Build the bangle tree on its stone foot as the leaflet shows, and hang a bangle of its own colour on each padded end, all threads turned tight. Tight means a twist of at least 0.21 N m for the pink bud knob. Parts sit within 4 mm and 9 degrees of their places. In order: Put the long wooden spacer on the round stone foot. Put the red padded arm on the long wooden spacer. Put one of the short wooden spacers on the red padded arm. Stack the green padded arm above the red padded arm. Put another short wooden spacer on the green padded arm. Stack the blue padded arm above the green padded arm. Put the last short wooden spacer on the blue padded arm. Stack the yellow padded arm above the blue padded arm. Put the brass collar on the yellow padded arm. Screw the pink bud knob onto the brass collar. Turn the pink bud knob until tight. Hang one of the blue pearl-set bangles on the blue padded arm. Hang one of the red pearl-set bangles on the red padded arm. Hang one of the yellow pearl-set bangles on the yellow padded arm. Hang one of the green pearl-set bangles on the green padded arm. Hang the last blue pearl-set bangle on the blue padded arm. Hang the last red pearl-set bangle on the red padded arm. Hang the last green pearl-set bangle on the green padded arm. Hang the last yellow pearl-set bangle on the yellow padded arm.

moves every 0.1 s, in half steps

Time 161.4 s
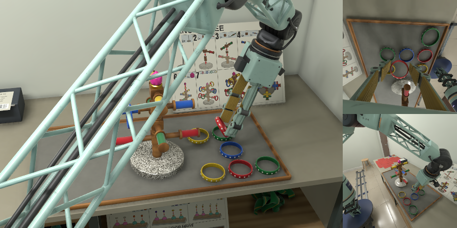C534 R547682509463592490511493401071e522547431

R474504476500496545500
R474502476499498543500
R474502478499496543500
R476502477499496543500
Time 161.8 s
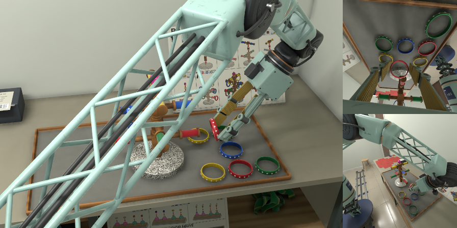C534 R542682504439578488516497401071e532560431

R478502474498496539500
R478500476497498533500
R482498479500498522500
R485498484500500513500
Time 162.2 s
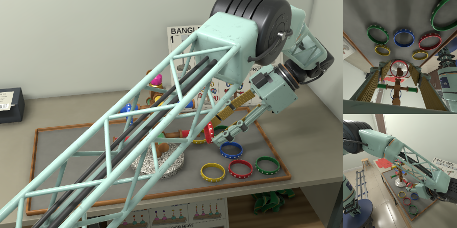C534 R538682500425564486518499402071e538571430

R490498491
R496500495499498503500
R499500498498498501500
hold
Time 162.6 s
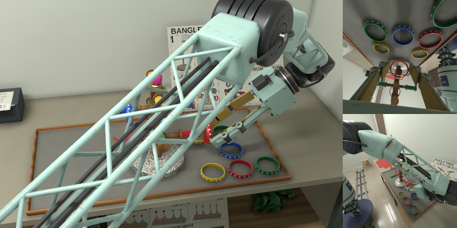C534 R536682498422561485519500402071e538571430

hold
R500500500
hold
hold
R490500497
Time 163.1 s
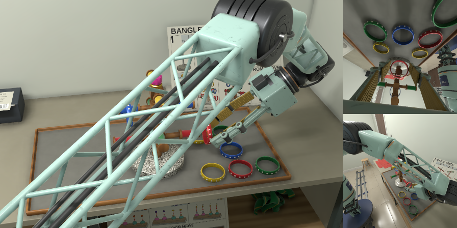C534 R536682498422561485519500402071e538571430

R479502495
R464502494
R455504493
R452506492
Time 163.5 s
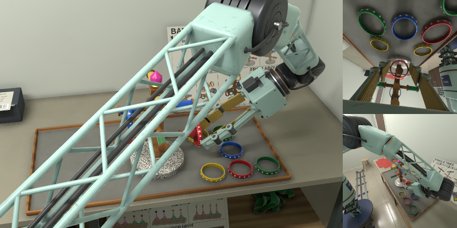C534 R528683497422561485518500402071e535566431

R460512491
R474514495
R487512499
R494508500
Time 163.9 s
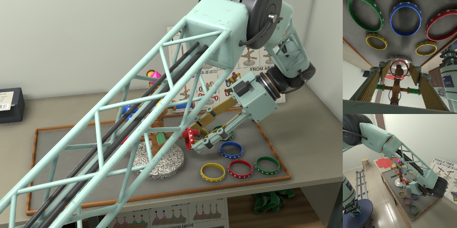C534 R523686496422561485519500402071e533563432

R498504501500500500515
hold
hold
hold
